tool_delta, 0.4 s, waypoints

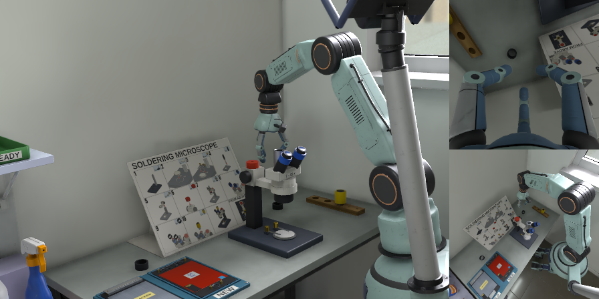R 125 474 1808, -3 100 4, -100 -3 9, 48, tips 0 -33 147, 27 16 147, -28 16 146. Base. Camera 673, -1 24 97, 100 4 0

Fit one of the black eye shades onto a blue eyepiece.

R460471571504504505499t500500500i500500500m499500500 B500500500
